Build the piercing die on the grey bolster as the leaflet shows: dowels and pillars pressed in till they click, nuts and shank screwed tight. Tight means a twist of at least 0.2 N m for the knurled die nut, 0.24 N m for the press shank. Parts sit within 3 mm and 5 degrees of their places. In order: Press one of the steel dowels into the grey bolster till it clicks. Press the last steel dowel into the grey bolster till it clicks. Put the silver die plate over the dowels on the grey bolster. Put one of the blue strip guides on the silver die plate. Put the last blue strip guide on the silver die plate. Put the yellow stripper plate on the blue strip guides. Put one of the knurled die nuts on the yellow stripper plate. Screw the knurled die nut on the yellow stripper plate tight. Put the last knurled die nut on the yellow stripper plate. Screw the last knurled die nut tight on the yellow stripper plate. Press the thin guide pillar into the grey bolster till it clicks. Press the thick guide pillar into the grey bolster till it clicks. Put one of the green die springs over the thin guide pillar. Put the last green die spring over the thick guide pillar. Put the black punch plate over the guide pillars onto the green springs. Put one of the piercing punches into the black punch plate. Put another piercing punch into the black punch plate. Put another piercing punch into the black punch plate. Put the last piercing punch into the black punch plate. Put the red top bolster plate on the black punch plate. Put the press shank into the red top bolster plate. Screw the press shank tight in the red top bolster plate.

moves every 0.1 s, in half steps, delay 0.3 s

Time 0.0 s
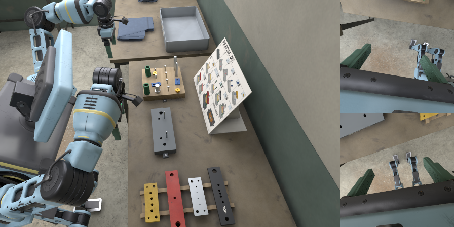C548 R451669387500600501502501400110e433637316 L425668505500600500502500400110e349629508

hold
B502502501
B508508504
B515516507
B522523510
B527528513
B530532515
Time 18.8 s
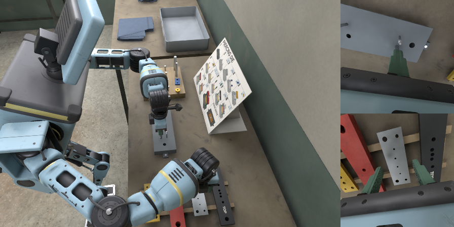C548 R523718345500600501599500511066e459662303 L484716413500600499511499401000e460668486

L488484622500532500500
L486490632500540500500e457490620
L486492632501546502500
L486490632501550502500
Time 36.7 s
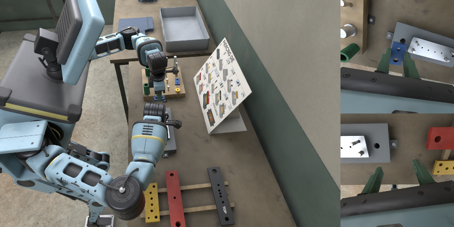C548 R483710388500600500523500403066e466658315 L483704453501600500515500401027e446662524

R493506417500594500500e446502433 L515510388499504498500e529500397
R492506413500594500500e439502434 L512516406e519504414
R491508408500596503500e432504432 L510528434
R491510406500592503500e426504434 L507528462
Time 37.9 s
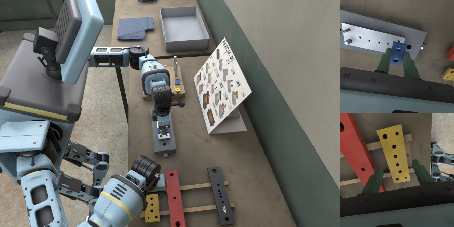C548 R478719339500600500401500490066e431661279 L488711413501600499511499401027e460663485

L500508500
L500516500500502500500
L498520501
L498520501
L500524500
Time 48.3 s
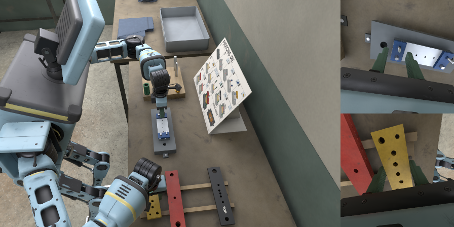C548 R479724342500600500402500478052e434663281 L485714444501600499511499401039e452666515

R506480576500422500500 L549496613e469494544
R507480570502422499500 L548500609500500500500e474496535
R507482567502420499500 L543510597e479502525
R507482567501420502500 L536524582e486508517
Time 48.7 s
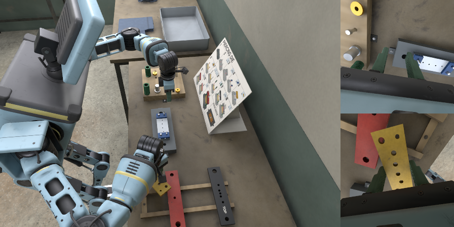C548 R480717361500600499429499430052e448661291 L495708465501600499511499401039e446662525

R507482567500422500500 L524536556
R506482566500422500500 L512542529
R506482566502420499500 L505528509
R506482566502420499500
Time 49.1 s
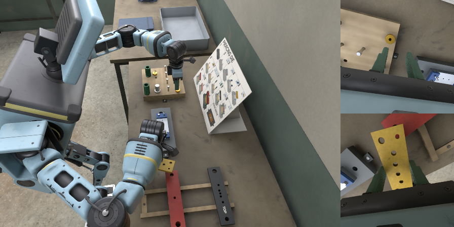C548 R482714375500600500481500402052e458659303 L504710486501600499511499401039e441663531

R506484566500420500500e530490564 L499500498
R506482566500422500500e526488562
R507482570500422500500e524490566
R507480573502420499500e522492570
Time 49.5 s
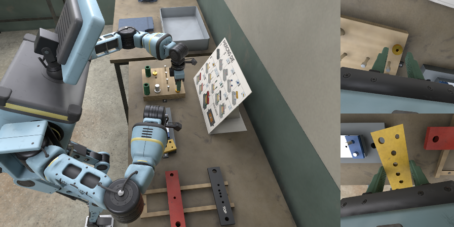C548 R484711390500600500539500408052e466659315 L506716490501600500511499401039e440665532

R506480579502420499500e519490573
R507480583500422500500e517490582
R508486590500424500500e514496591
R507500589500432500500e508502587
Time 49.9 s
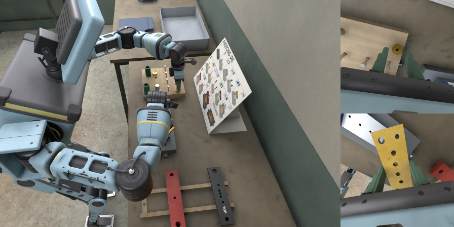C548 R485708405500600500584500446052e472657330 L506716490501600500511500401039e440665532

R506520566502452499500e503508560
R504536536502474499500e501516533
R502528512500490500500
hold
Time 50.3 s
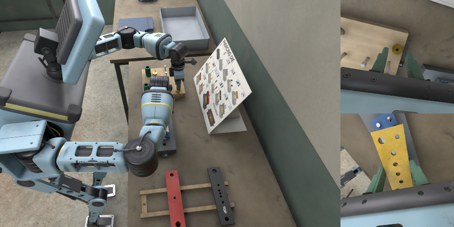C548 R487706424499600500600501498052e475656348 L506716490501600500511499401039e440665532

R500498500
hold
L500500500
R500504500502498499500
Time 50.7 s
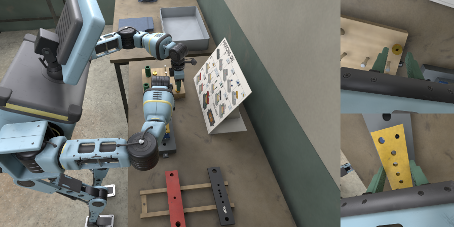C548 R488711428500600500599500510052e475659353 L506716490501600500511499401039e440665532

R499512498
R499516498
R498516501
R498518501
R500520500
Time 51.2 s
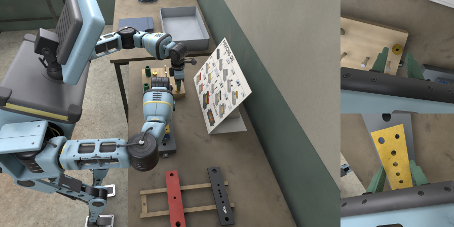C548 R488713428500600501599500511052e475660352 L506716490501600500511499401039e440665532

R500516500
R500508500
R500502500
hold
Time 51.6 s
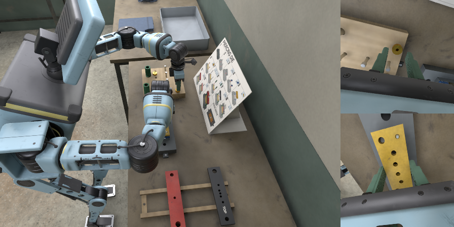C548 R488718428500600500599500511052e475662353 L506716490501600500511499401039e440665532

hold
L500516500
L500530500
L500534500
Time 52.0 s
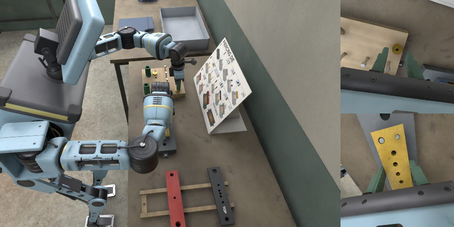C548 R488719428500600500599500511052e475663353 L506716490501600500511499401039e440665532

L500528500
L500518500
hold
hold
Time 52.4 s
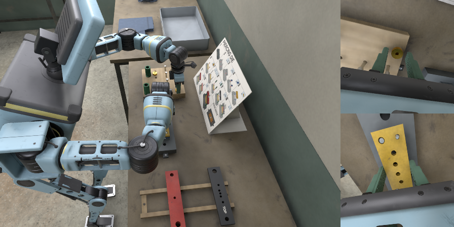C548 R488719428500600500599500511052e475663353 L506721490501600500511499401039e440668532

hold
R500496500
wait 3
R500500500500500500514 L500500500500500500461
R500502500
L500500500
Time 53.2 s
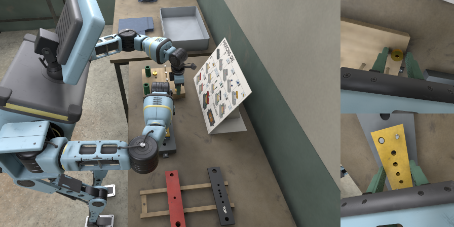C548 R488719428500600500599500511052e475663353 L506723490501600500511499401039e440669532

hold
R502490496 L499490493500498500500
R510464487 L496468477500490500500
R524448467 L492452450500480500500
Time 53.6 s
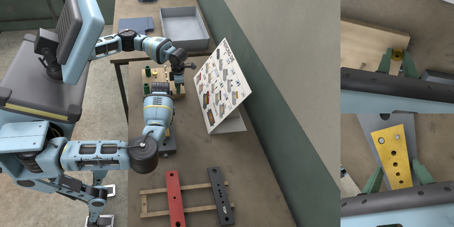C548 R488719428500600500599500511066e475663353 L506723490501600500511499401025e440669532

R547462434 L485456411500464500500
R566484408 L479468382500450500500
R576498394e490494422 L477478370501440502500e542490441
R576504394 L478480369500434500500
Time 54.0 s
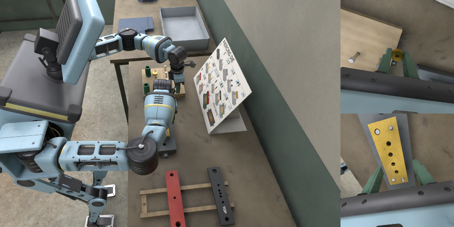C548 R491712424500600500599499511066e475660350 L505716482501600499522499402025e442667530

R575504397 L476482369500428500500
R574506398 L476482369500428500500
R574506396 L477482367500430500500e536492407
R576504394 L478484372499436498500e531488406
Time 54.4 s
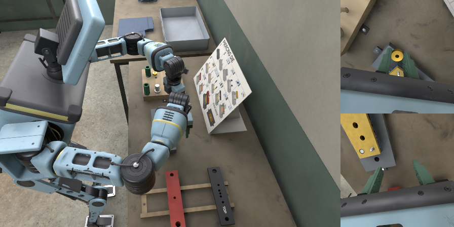C548 R507711401500600501599500511066e473659334 L499711455501600500562499422025e450665517

R575504397499502498500 L477488383499448498500e523492410
R575504397 L481498403499460498500e515500422
R575504397 L489514431499474498500e508506444
R574506401 L494524458500486500500
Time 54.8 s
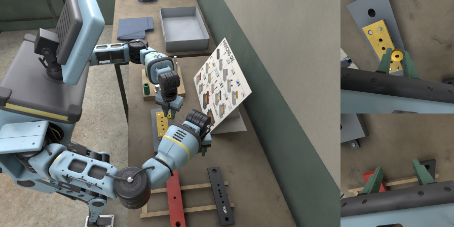C548 R523712378500600501599500511066e470660324 L494708427501600500592499460025e458664498

R566510410 L496516483
R554516428
R537528451 L500500500
R521530472
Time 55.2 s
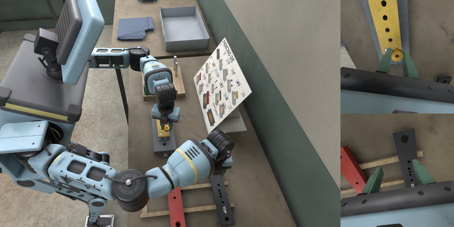C548 R538713356500600501599500510066e469660322 L491710414501600500597499476025e460665485

R509518489 L500500500
R504504499
hold
hold
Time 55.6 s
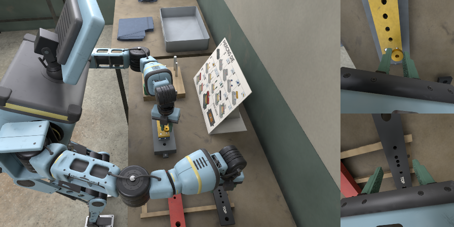C548 R545719346500600500599500510066e470663326 L491711413501600500597499476025e460665484

hold
L500508500498500501500
L500516503
L500520503
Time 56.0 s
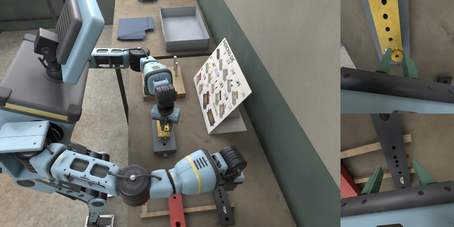C548 R545719346500600500599500510066e471663326 L491710413501600500597499476025e460665484

L500518500
L500514500
L500508500500508500500
L500504500500546500500
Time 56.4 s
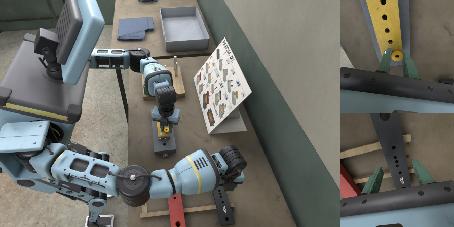C548 R545719346500600500599500510066e471663326 L491714414500600499597499476025e460667485

L500504500500588500500
L500504500500610500500e501492502
L500504500500614500500
L500502500500614500500
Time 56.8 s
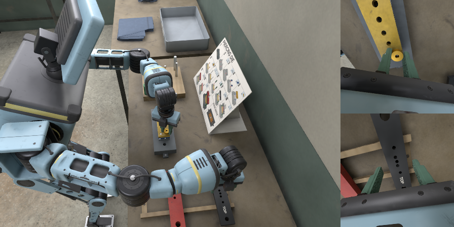C548 R545719346500600500599500510066e471663326 L491715414501600499589499455025e460668485

L500502500500616500500e500494503
L500502500500616500500
L498502501500614500500
L498502501500614500500e500494503
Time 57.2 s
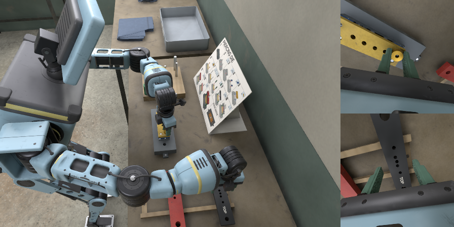C548 R545719346500600500599500510066e471663326 L491715414501600499527499404025e460666485

L498502501501614502500
L500502503501614502500
L500502503500614500500e501494502
L500502503500614500500
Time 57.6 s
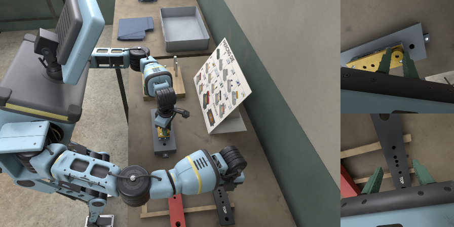C548 R545719346500600500599500510066e471663326 L491715413501600499445500416025e460665485

L500502503501612502500
L500502503501612502500
L500502503500614500500e500494503
R500500500 L501502502500614500500
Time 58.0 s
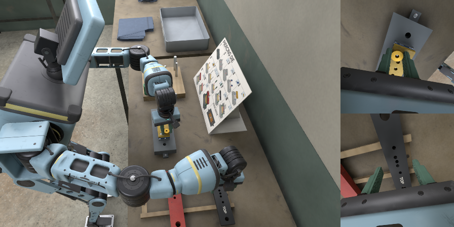C548 R545719346500600500599500510066e471663326 L491715413501600499401501485025e460664485

L501502502501614502500
L503502503500614500500e500496503
L503502503500614500500
L503502503502614499500
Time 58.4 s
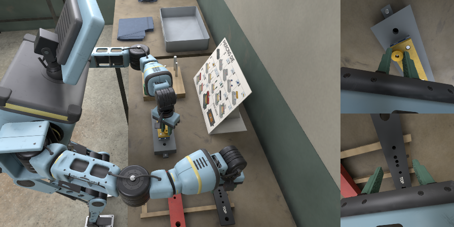C548 R545718346500600500599500510066e471663326 L491715413501600499423501564025e460663485

L501502502502612499500e500496500
L503502500500614500500
L503502500500614500500
L503502500500614500500e500494497
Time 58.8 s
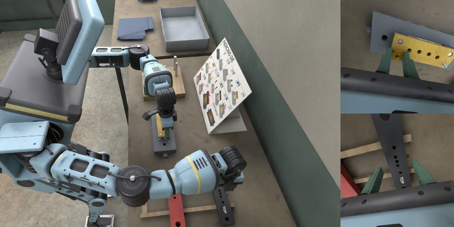C548 R545719346500600500599500510066e471663326 L491715413500600499496501600025e460663485

L503502500500606500500
L503502500499566498500
L503502500500524500500
hold
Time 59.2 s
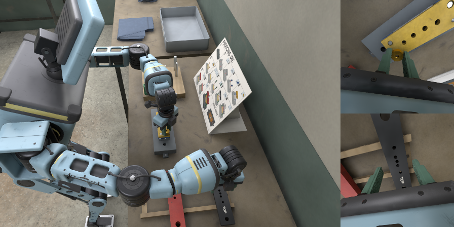C548 R545718346500600500599500510066e471663326 L491715414500600499572500570025e460662485

hold
L500500500500500500500
hold
hold
hold
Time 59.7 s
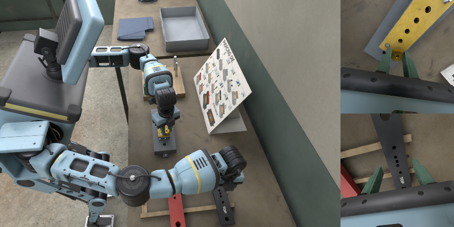C548 R545718346500600500599500510066e471663326 L491715414500600499584500554025e460662485

L502500499500454500510
L502502499500410500500
L502502499500390500500
L500500500502384499500e500498500
L500500500502380499500
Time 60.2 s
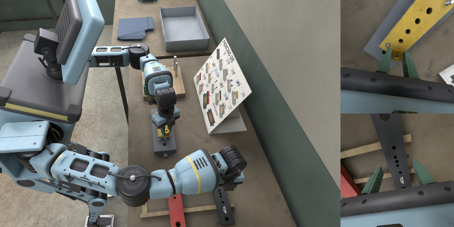C548 R545719346500600500599500510066e471663326 L491715414500600499577500564029e460662485

L500500500500380500500
L500500500500380500500e498502504
L498500501500380500500
L500500500500382500500
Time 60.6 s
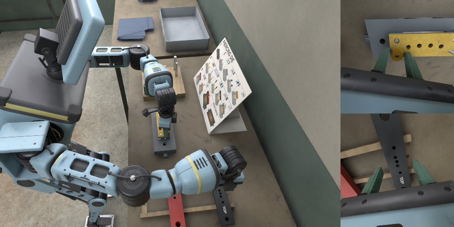C548 R545719346500600500599500510066e471663326 L491715414501600500503500600035e460663485

L500500500500380500500e500502500
L500500500500380500500
L500500500500380500500
L500502500500380500500e500506497
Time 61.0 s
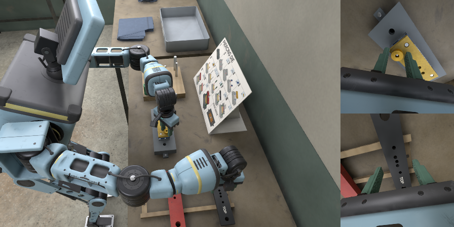C548 R545719346500600500599500510066e471663326 L491715414501600499424501565035e460664485

L500500500500380500500
L500500500500382500500
L500500500500382500500e500502500
L500500500500380500500
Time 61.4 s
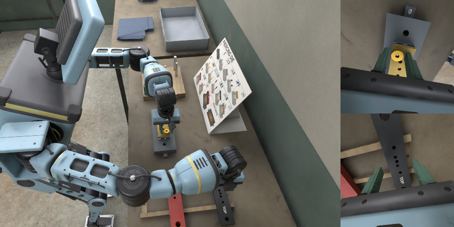C548 R545719346500600500599500510066e471663326 L491715414501600499402501482035e460665485

L500500500500380500500
L500500500500380500500e500504497
L500500500500380500500
L500500500500380500500
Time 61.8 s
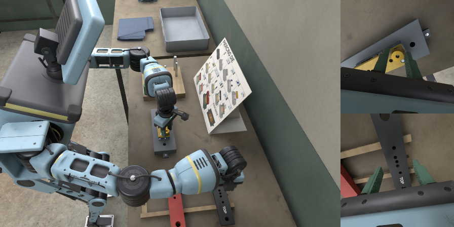C548 R545719346500600500599500510066e471663326 L491715414501600499451500413035e460666485

L500502500500380500500e498506501
L500500500500380500500
L500500500500380500500
L497500500500382500500e500508500
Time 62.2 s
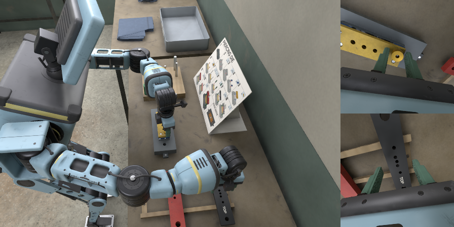C548 R545719346500600500599500510066e471663326 L491715414501600500537499407035e460668485

L500500500500384500500
L500500500500420500500
L500500500500466500500
hold
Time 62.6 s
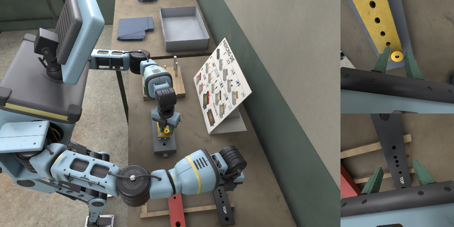C548 R545719346500600500599500510066e471663326 L491715414500600499595500469035e460669484

hold
L500500500500550500483
L500500500500600500500e501488502
L500500500500618500500
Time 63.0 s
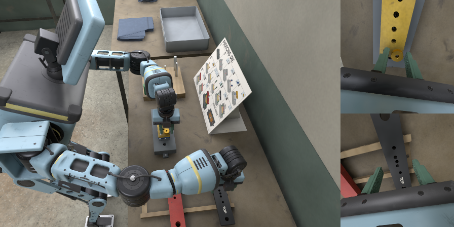C548 R545719346500600500599500510066e471663326 L491715414500600499600500505035e460670484

L500500500500618500500
L500500500500620500500e500490503
L500500500500620500490
L500500500500620500500
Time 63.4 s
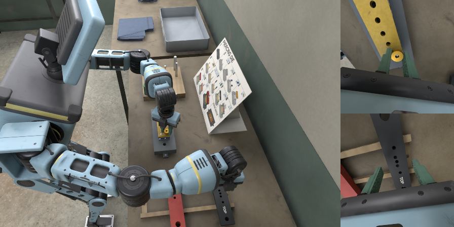C548 R545719346500600500599500510066e471663326 L491715414501600500587499450025e460668484

L500500500500620500500e500492503
L498500501498620501500
L498500501500620500500
L498500501500620500500e501492502
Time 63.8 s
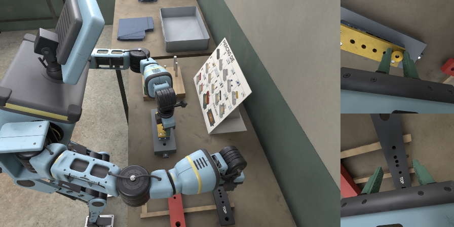C548 R545719346500600500599500510066e471663326 L491715414501600500517499401025e460667485

L498500501501620502500
L498500501501620502500
L500500503500620500500
L500500503500620500500e502492499
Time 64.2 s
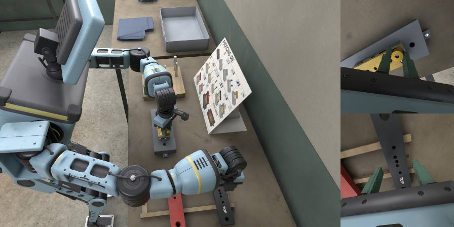C548 R545719346500600500599500510066e471663326 L491715413501600499434500425025e460665485

L500500503501620502500
L501500502500618500500
L501500502500620500500e500494503
L501500502500620500500
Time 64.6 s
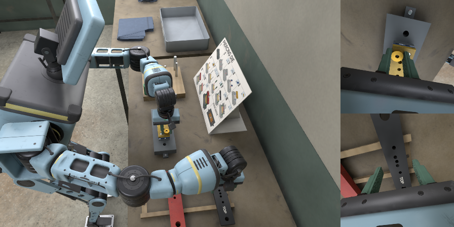C548 R545719346500600500599500510066e471663326 L491715413501600499400501504025e460665485

L501500502500620500500
L501500502500620500500e500494500
L501500502500620500500
L501500502500618500500
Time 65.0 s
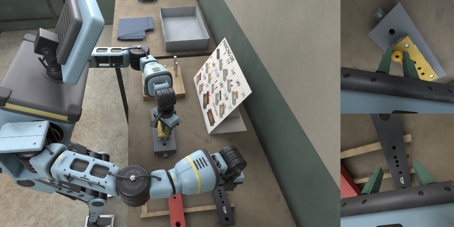C548 R545719346500600500599500510066e471663326 L491715413501600499440501580025e460664485

L501500502500618500500
L501500502500620500500e500492503
L501500502500612500500
L501500502500570500500
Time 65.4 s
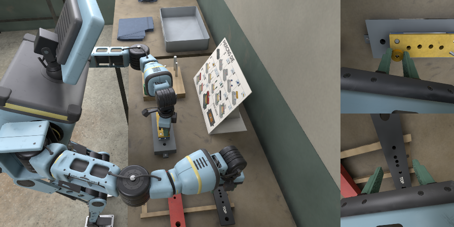C548 R545719346500600500599500510066e471663326 L491716414500600499523501597025e460663485

L500500500500526500500
hold
hold
L500500500500452500510
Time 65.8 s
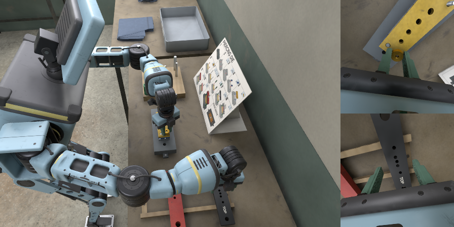C548 R545719346500600500599500510066e471663326 L491716414500600499583500556025e460663485

L500500500500402500500e500498500
L500500500500382500500
L502498499502380499500
L500500500502380499500
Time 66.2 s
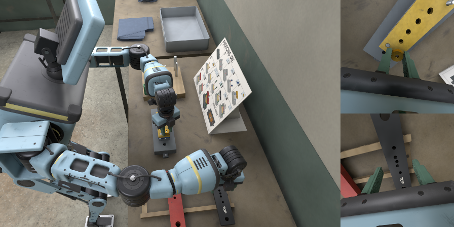C548 R545719346500600500599500510066e471663326 L491716414500600499576500565032e460663485

L500500500500380500500e500500500
L500502500500380500500
L500500500500382500500
L499500498500382500500e500504500
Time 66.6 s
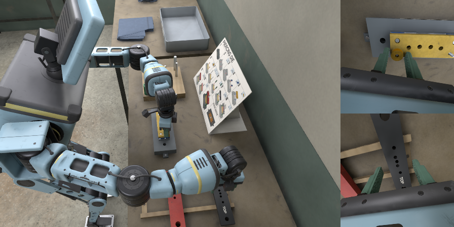C548 R545719346500600500599500510066e471663326 L491715414501600500498500600035e460663485

L500500500500380500500
L500500500500380500500
L500500500500380500500e500502497
L500500500500380500500
